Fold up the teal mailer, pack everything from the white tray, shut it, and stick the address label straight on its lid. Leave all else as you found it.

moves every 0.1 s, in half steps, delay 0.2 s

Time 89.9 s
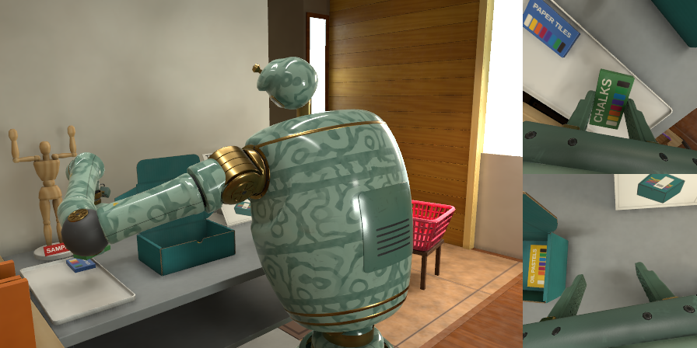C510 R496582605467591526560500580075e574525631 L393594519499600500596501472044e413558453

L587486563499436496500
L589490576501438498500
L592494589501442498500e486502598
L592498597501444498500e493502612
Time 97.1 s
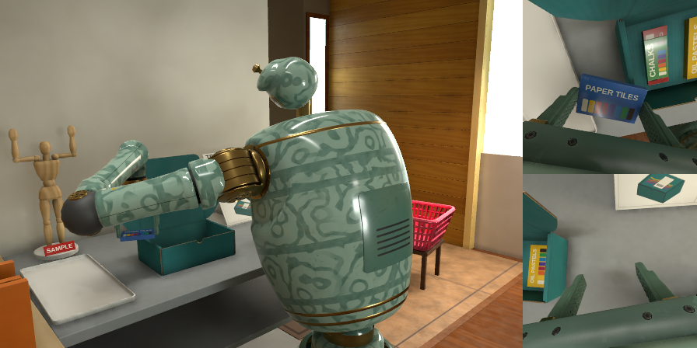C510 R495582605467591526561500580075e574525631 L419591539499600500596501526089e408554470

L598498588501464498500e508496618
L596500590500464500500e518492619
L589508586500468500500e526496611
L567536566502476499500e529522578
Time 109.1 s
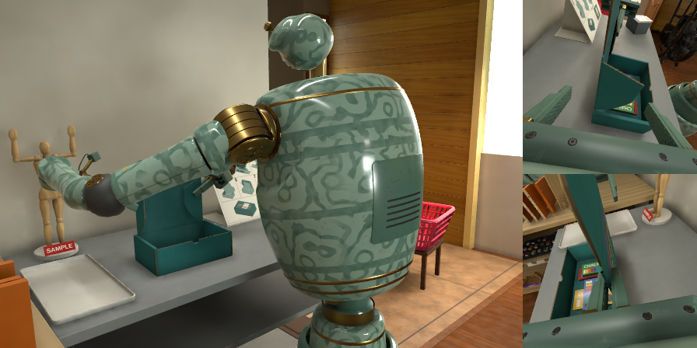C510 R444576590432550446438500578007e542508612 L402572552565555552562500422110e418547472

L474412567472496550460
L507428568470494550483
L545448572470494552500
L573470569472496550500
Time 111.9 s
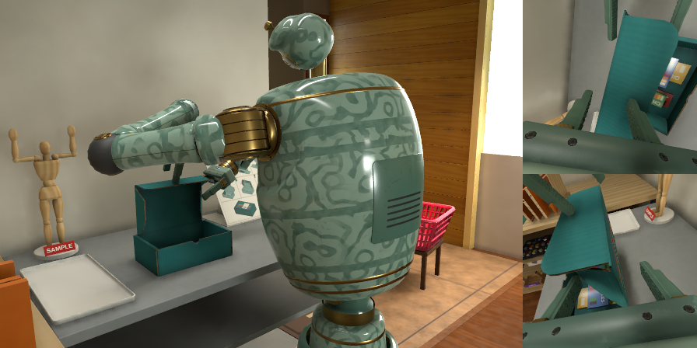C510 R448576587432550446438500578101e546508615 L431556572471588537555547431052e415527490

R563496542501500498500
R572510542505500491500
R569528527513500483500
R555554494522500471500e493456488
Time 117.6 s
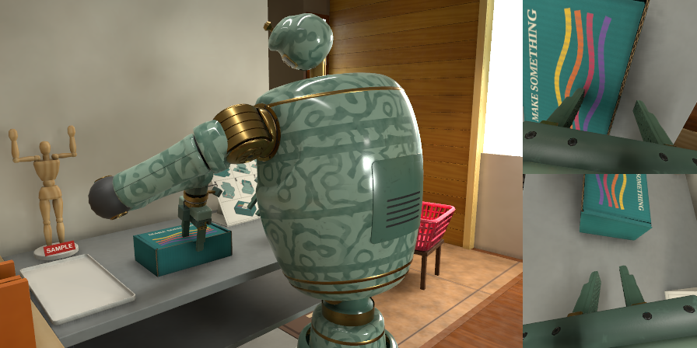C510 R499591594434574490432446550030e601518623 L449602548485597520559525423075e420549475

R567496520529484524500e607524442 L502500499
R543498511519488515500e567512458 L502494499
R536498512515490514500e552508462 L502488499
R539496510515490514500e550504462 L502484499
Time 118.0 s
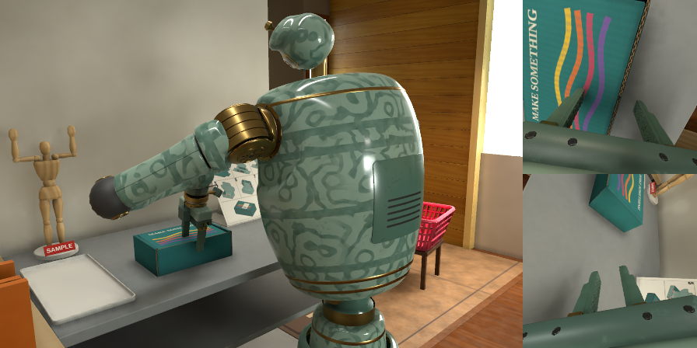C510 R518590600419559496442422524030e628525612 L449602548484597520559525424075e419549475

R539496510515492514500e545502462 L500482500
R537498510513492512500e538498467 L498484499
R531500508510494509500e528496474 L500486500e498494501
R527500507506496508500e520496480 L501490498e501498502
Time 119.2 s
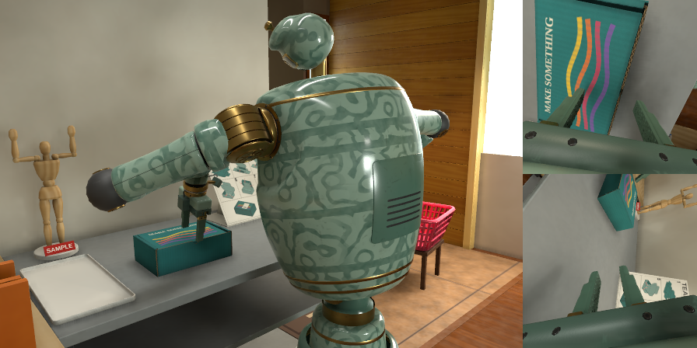C510 R537590605409542496458409501030e642520600 L449594548485597520559525423075e418544476

R556508509502498509500e494462507 L490488506499482496460e498498501
R599514516500500515500 L476486514498458491476e497486518
R627518520499500518500 L468486518498444491500
R633518521499500520500 L468484518498442491500
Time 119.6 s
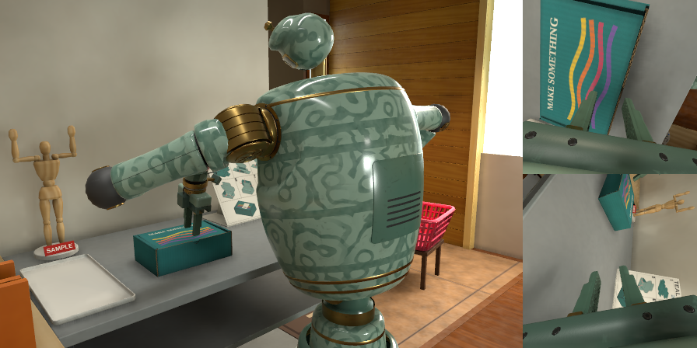C510 R544590607407538496462407499030e642515600 L448592548485597519563524426035e417544477

R633520523499500520500 L468484518499440489500
R629522528499500520500 L466484518499440489500
R608520544499500520500 L466484520499440489500
R579518562498500522500 L466484520499442489500
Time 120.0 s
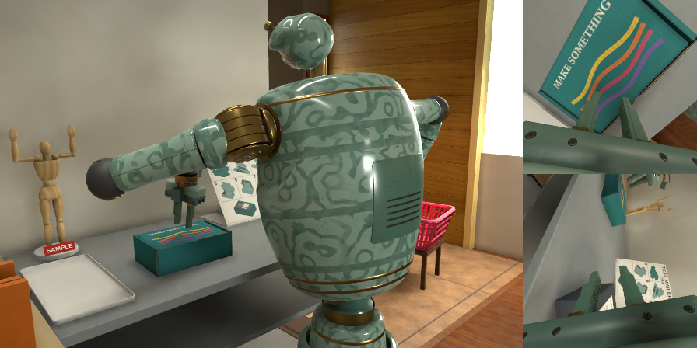C510 R575595613403523496477403499030e642514600 L440589552487599510592516465030e416538482

R550518576498500522500 L468486518499442489500
R534516584499500520500 L466486518499442489500
R519510561498502514500 L466484518499442489500
R507504527 L466484520499442489500
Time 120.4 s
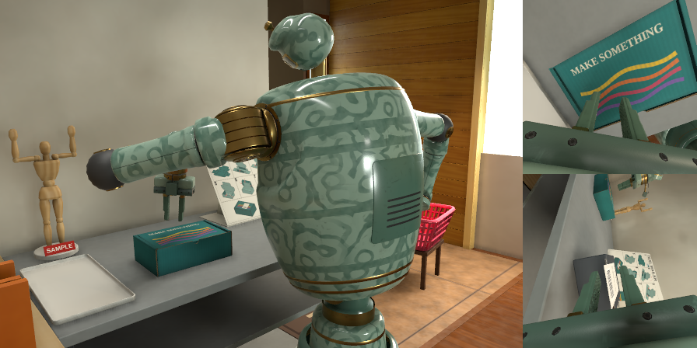C510 R590599627400507495493400500030e643533596 L433586557491600504599508508030e415534486

L466484518499442489500
R498500499500500500500 L466484518499442489500
L478488513500458494500
L493496504
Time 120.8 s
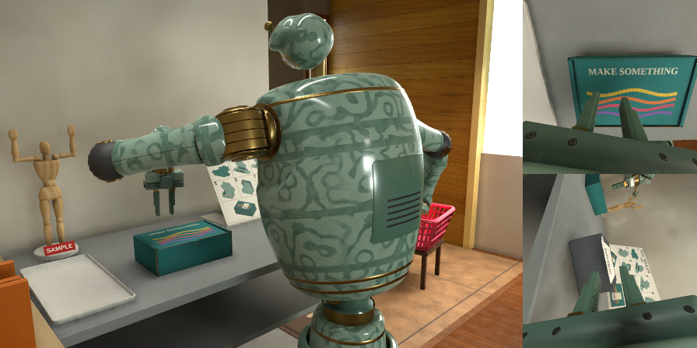C510 R592600633400503495497400501030e642538595 L425582561498600501586501550030e415529489

L500498500500498500500
hold
hold
R488500497
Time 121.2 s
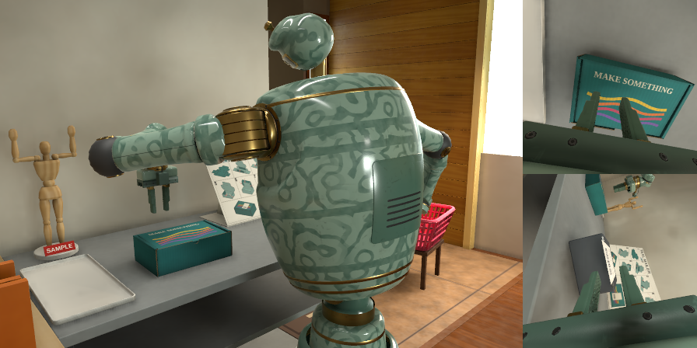C510 R592600633400503495497400501030e642538595 L423581562500600500579500561030e415528490

R469500492
R457500491
R457500491
R471500492
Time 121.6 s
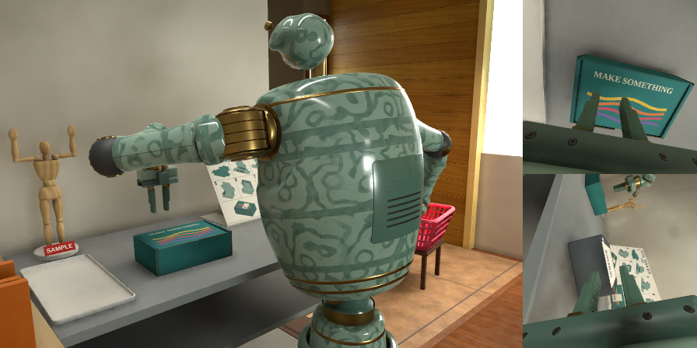C510 R587600632400503495497400501030e642537595 L423581562500600500579500561030e415529490

R488500497
hold
R501500498500500500470
hold
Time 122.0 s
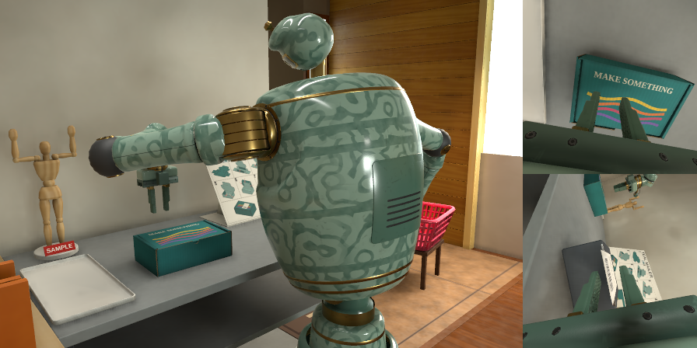C510 R582600630400503495497400501030e642536596 L423581562500600500579500561030e415529490

hold
hold
R500498500
hold
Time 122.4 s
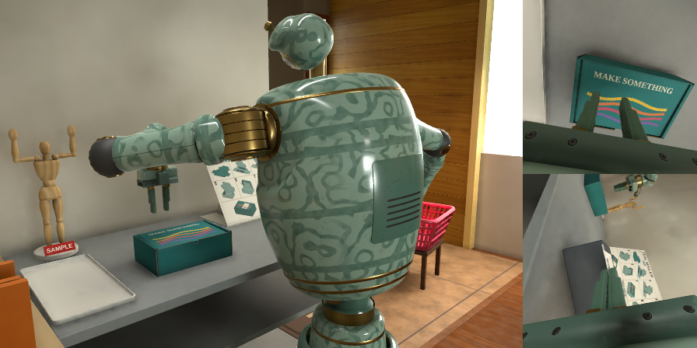C510 R582600630400503495497400501000e642536596 L423581562500600500579500561030e415529490

hold
R502484501
R502466499
R497458495
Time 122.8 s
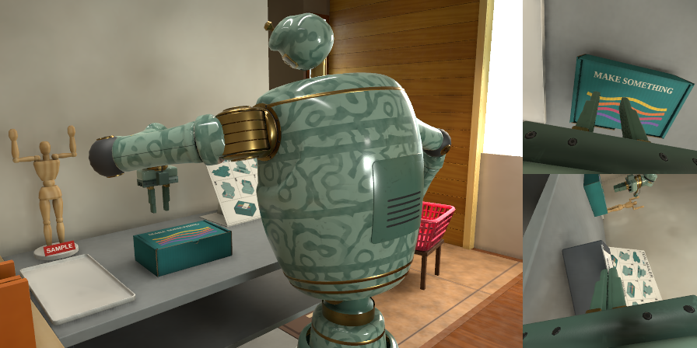C510 R582600630400503495497400501000e642535596 L423581562500600500579500561030e415529490

R483458487500502500500
R444464470500508500500
R405474452498512499500
R389480441498514499500
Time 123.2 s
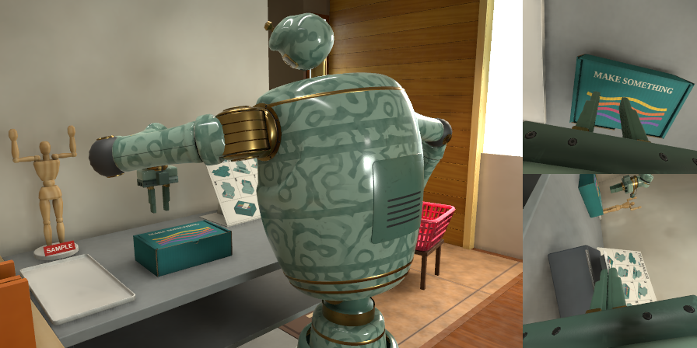C510 R579591629400503497497400501000e643524598 L423581562500600500579500561030e415529490

R386480438500514500500
R386480440501512498500
R384482440499512498500
R386484440498514499500
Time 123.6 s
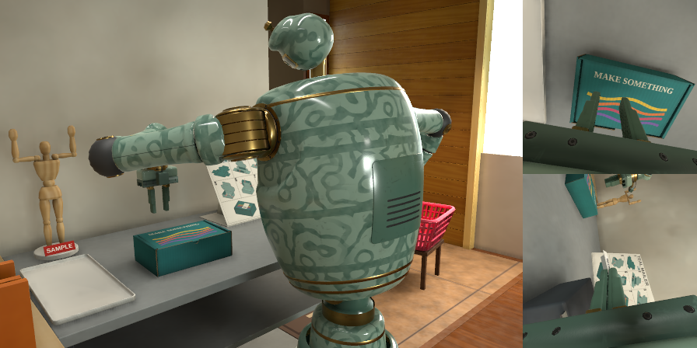C510 R556587616400503507497400502000e643522599 L423581562500600500579500561030e415529490

R387486441500514500500
R388490439501514498500
R386492438501514498500e472632459
R390498438501514498500e451640452
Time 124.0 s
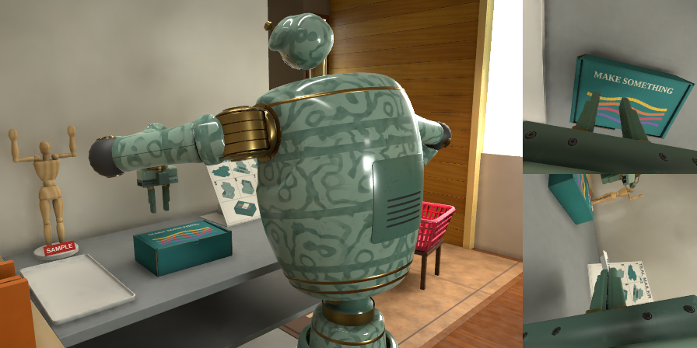C510 R531584604402504517497400503000e642541594 L423581562500600500579500561030e415529490

R389500435498514499500e428638454
R387504435498512499500e405626462
R387506435499512498500e388612464
R385508434499514498500e376600452
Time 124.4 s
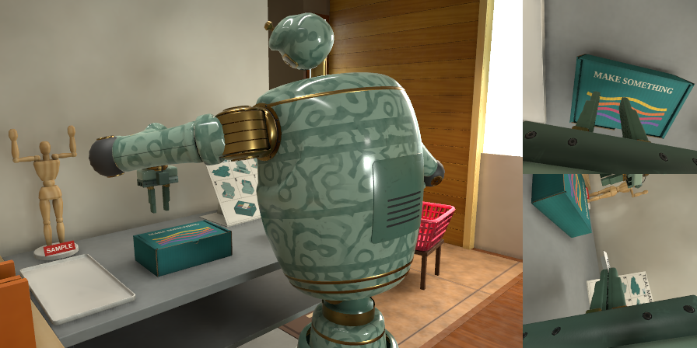C510 R507584590404504527497400504000e627569585 L423581562500600500579500561030e415529490

R386510432499514498500e371586441
R388510433499514498500e370570430
R389510435499514498500e370554422
R389508435499514498500e371536418
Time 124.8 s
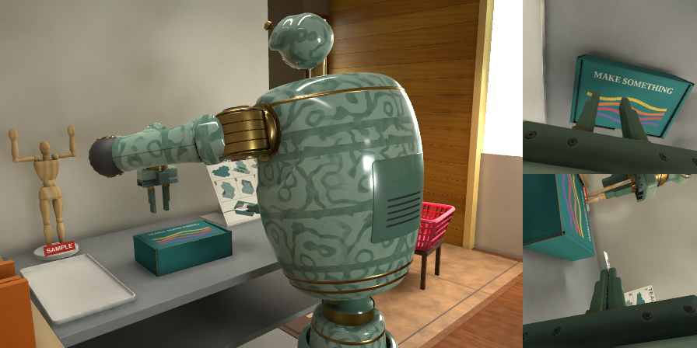C510 R483585575407505537497400505000e600588572 L423581562500600500579500561030e415529490

R388508433499514498500
R387508435501514498500
R392508438500512500500e378488430
R434502460498508499500e422486465
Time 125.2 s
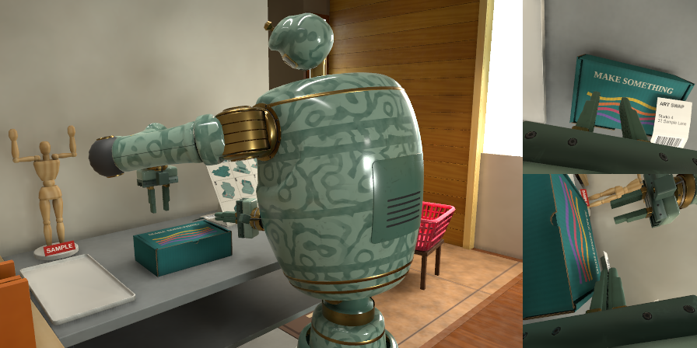C510 R459587561411506546496400505000e574593553 L423581562500600500579500561030e415529490

R477500484
R499500498
hold
hold
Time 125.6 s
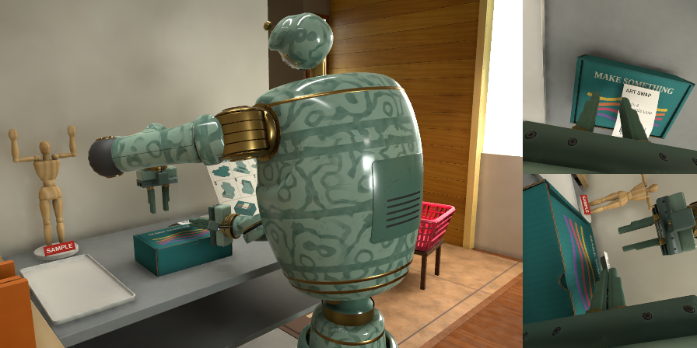C510 R448587554414506550496400506000e564591549 L423581562500600500579500561030e415529490

hold
R502510501497498497500 L523510516
R502520501493498494500 L545520533
R501524502491498494500 L556526538
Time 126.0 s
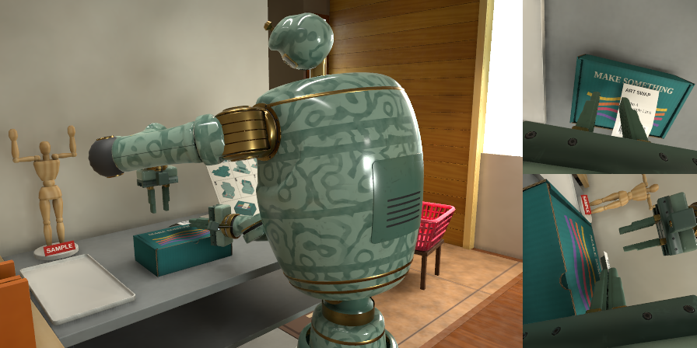C510 R448588554414507550496400506000e564591549 L423582562500600500579500561030e416529492

R500524500491498494500 L553530535
R502524501491498494500 L539544525e519534530
R502522501491498494500 L521556514
R500514500 L507550506
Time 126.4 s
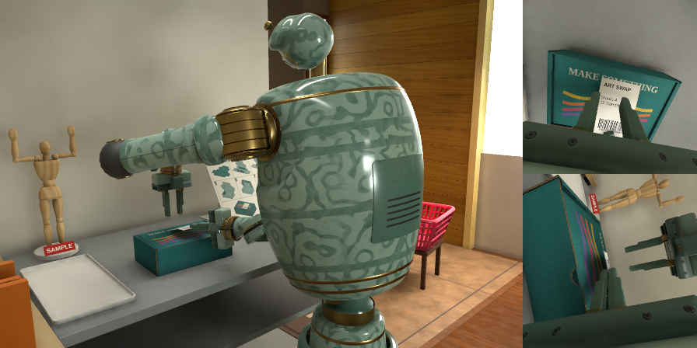C510 R448593554413514548491401512000e565592548 L435588570500600500579500561030e420534500

L501536502
L500526500
L501522498
L501514498
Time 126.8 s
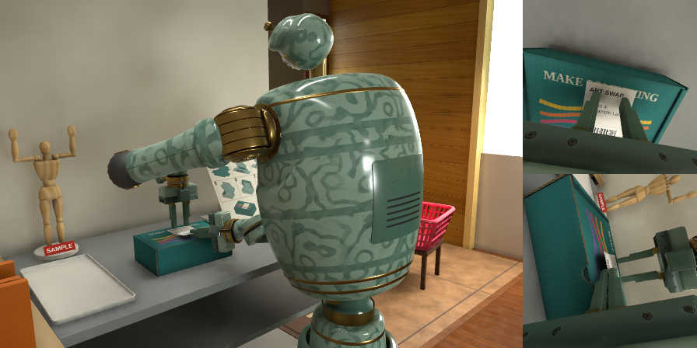C510 R448596554413517547488402515000e565592548 L436598572500600500579500561030e422539501

R501500498500500500510
R500500500500500500509
hold
hold
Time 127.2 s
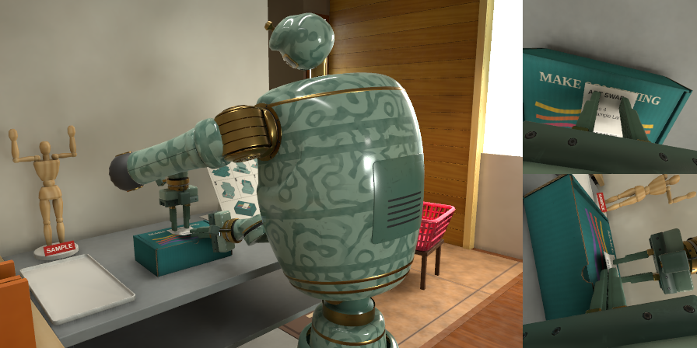C510 R448596554413517547488402514010e565592548 L436599572499600500579500561030e422539501

R502500499
R515498492
R527498483
R532498480
